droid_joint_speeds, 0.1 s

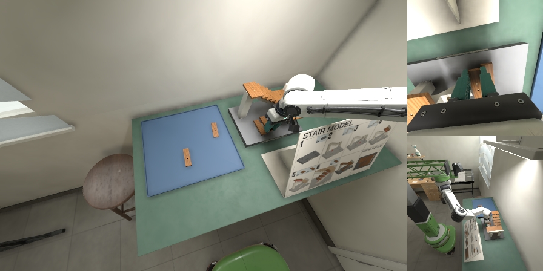R joints 72 86 -122 109 73 -61 44, 752 -220 67, 0 0 -100, 1 100 0, 24. Torso joints 566. Base. Head -17 60. Camera 506 175 610, 48 -15 -87, -29 -96 0

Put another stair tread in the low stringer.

[0.01, 0.00, 0.02, 0.03, -0.01, -0.02, 0.10, 0.58, -0.001, 0.000, 0.000, 0.00, 0.00, 0.00]
